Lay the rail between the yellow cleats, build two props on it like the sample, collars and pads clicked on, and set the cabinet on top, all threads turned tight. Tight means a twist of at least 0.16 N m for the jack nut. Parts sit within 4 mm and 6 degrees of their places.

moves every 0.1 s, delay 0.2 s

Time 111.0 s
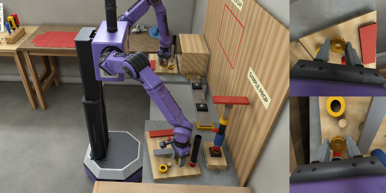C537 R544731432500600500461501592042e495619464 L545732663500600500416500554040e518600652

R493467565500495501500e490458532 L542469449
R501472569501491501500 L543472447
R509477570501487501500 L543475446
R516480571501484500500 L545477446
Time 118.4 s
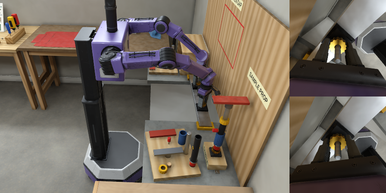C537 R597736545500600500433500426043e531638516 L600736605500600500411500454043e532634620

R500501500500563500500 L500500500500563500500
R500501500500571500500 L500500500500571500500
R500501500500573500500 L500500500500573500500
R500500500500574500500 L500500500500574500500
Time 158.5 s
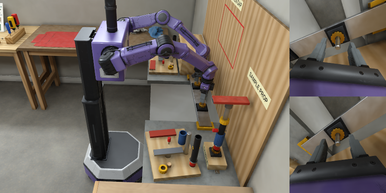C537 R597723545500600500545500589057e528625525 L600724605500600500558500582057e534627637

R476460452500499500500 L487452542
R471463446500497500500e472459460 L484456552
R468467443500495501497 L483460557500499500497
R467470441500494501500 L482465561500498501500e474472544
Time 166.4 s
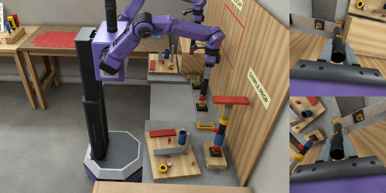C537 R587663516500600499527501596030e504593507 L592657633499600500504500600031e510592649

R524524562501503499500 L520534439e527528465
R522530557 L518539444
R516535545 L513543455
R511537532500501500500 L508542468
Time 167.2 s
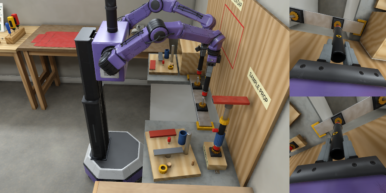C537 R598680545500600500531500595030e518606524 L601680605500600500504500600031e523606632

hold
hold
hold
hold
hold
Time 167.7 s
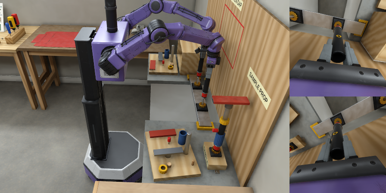C537 R598682545500600500530500595030e519607524 L601681605500600500504500600031e523607632

R499498499 L499498500
hold
R499498500
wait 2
R499500501 L499500500500501500500
R499501501 L498501500500502500500
R499503501500499500500 L498503500500503500500
R499504501 L498505500
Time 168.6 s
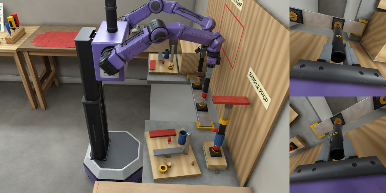C537 R598682545500600500530500595030e519607524 L601681605500600500504500600031e523607632

R499505501 L499506500
R499505501 L499506500
R499505500 L499506501
R499505500 L499506500
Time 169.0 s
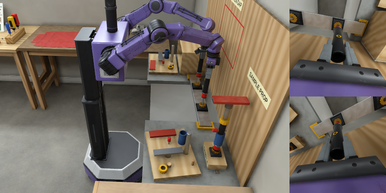C537 R597683545500600500530500595030e519607524 L600683605500600500507500600031e524607632

R499504500 L499505500
hold
hold
hold
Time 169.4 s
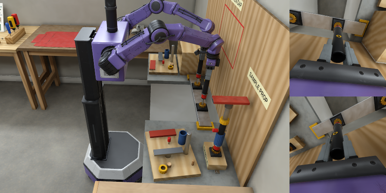C537 R597685545500600500530500596030e519608524 L600685605500600500507500600031e524607632

hold
R499503500 L500503500
R499508500 L500508500
R499517500 L500517500
R500524500 L499523500
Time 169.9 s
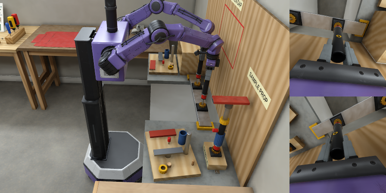C537 R597686545500600500530500595030e519608524 L600686605500600500507500600031e524608632

R500526500 L499525500
R500523500 L499523500
R499516500 L499517500
R499510500 L499511500
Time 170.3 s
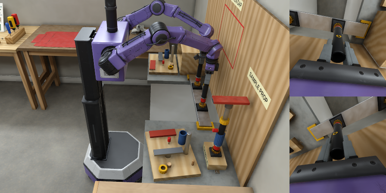C537 R598693545500600500530500596030e521610525 L600693605500600500507500600031e525610631

hold
R499503500500500499514 L499502500500500500513
R499501500
R499500500500500500500
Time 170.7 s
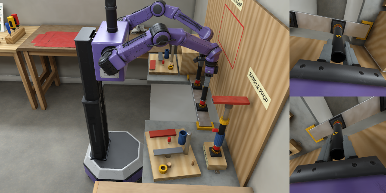C537 R597697545500600500530500595032e522612525 L600697605500600500507500600033e526612631

hold
hold
hold
R500496499 L500495500
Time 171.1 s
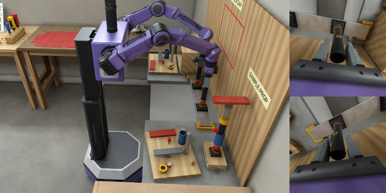C537 R597697545500600500530500595044e522612525 L600697605500600500507500600044e526612631

R500490499 L500489500
R500480500 L500478500
R499471500 L499469501
R497462498 L498459503500498500500
R494458494 L495453508499495502500
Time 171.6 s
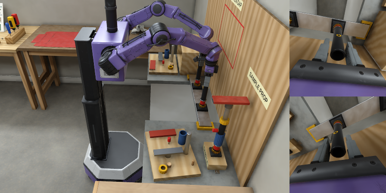C537 R597695545500600500530500595044e521611525 L600695605500600500507500600044e526611631

R485458483501499503500 L489453521498491503500
R475463471501498506500 L482458535497488505500
R467476458502496509500 L476470549496486506500
R463489449502495512503 L471482558495484507500
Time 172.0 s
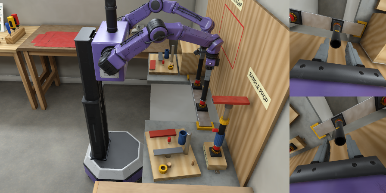C537 R596682543500600500530500596044e517605523 L599681607498600499502501600044e522605633

R463503444502494514500 L470494563495482508500
R464513442502494515500 L469501564494481509503
R466521441502494516500 L470507565494481509500
R468525441502494516504 L471510565494480509500
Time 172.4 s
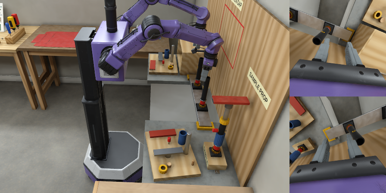C537 R583677526487599502524501597047e511599510 L590673627492599492482506598045e514595648

R469527442502494516500e505516466 L471511565494479510500
R469528443502493517500 L471512564494478510503
R470529443502493516500 L471513563494478510500e488505541
R471531444503493516504 L473514563494478510500
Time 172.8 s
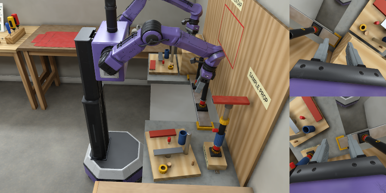C537 R573685508470595503517502598051e512603500 L581676648485597482460510591050e510594661

R472532445502494515500 L473515563494478510500
R473534446502495514500 L473516564494478509503
R473536447501495512500 L474516563494479509500
R474538450501496511500 L474518563494479509500
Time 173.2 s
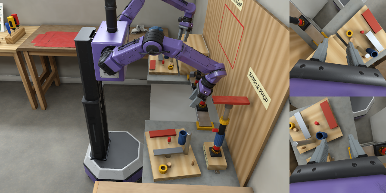C537 R564695490453588504510501600055e514610491 L572680668480594471438511578053e506597674

R478539458501497507500 L475520562494479509500
R484538468501498504500 L475523562495480509503
R490531481 L476527560495481509500
R495522490 L476532558495482508500
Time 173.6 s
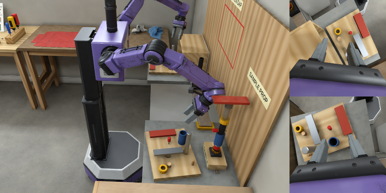C537 R556705476444583503506500600055e516617487 L565685686479590461422509562053e504601682

L478539553495483507500
L480546547496484507500
L484550535497486506500
L488549523497489505500
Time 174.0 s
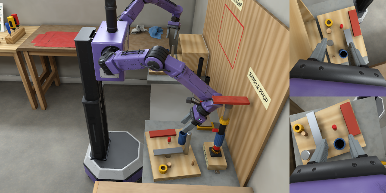C537 R554714471443582503505500600055e517622485 L558695705480585451410504544056e504611692

L494539512498492503500
L497527505
L499514501
hold
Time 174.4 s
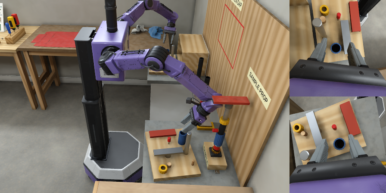C537 R554714471443582503505500600055e517622485 L553711714482582445405500531056e507626698

L500502500
hold
hold
L500500500
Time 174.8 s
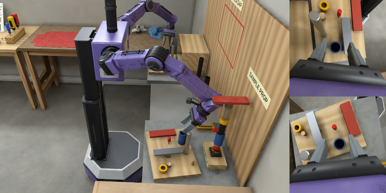C537 R554714471443582503505500600055e517622485 L553714714483582445405500530056e507627698

hold
hold
R500501500
hold
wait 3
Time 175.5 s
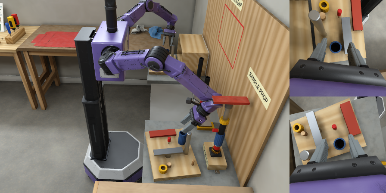C537 R554714471443582503505500600055e517623485 L553714714483582445405500530056e507627698

R500504500 L500504500
R501509500 L500509500
R502520500 L501521501
R502529500e508522499 L502530501
R502534500e508524500 L502535501
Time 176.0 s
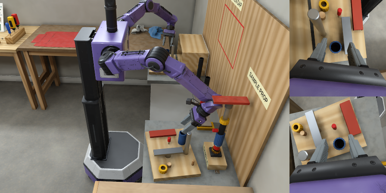C537 R554717471443582503505500600055e518624485 L553716714483582445405500530056e508628698

R501532500e507523499 L501532501
R500524500 L500524500
R499516500 L499517500
R499509500
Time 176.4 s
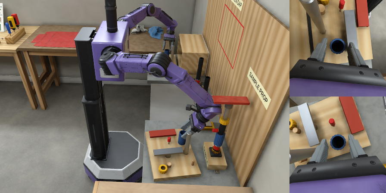C537 R555727471443582503505500600055e521632485 L554727715482582445405499530056e511636698

hold
hold
R500500500500500500460 L500500500500500500460
R500500500500500500460 L500500500500500500460
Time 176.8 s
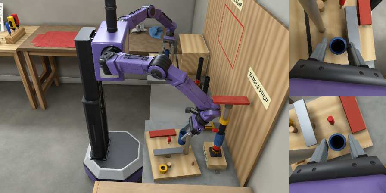C537 R555729471443582503505500600055e521633485 L554729715483582445405500530056e511638698

R500500500500500500460 L500500500500500500460
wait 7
R500495500 L501496500
R500489500 L500489500
R500478500 L498477499
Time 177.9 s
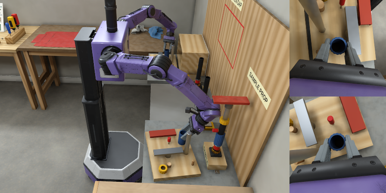C537 R555729471443582503505500600040e521633485 L554729715482582445405500530041e511638698

R499469503500502500500 L495464497
R497461514500506500500 L487453490500499500500
R496458528500511500500 L480446481
R498458544500516501500 L477447468
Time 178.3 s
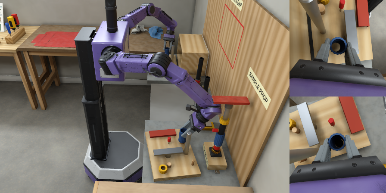C537 R555724471443582503505500600040e520629485 L554723714483582445405500530041e510633698

R501458553500520501500 L479450457
R506458557500523501500e490471511 L488454448500499501500
R510458555500525501500 L498456444
R514457551501525501500 L509458442499498501500
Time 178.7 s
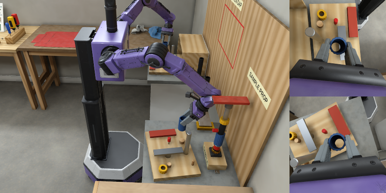C537 R554710483444582511520500598040e516618487 L548707706484582445404500529041e501614696

R517457546501526500500 L516460442
R519456543501525500500 L522462442499498500500
R521456541501526500500 L526464442
R523456538501525500500 L530465442e502484476
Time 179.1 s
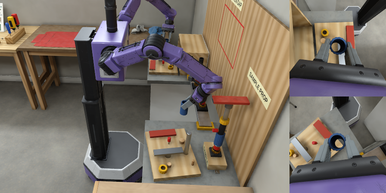C537 R559695501450582527549501587040e513608491 L549692686484582445404500527041e496598685

R525457536500525500500 L532466442500498500500
R527458535500525500500 L534467443
R529459535500525500500 L535468444499498500500
R531459536501525500500 L536471444
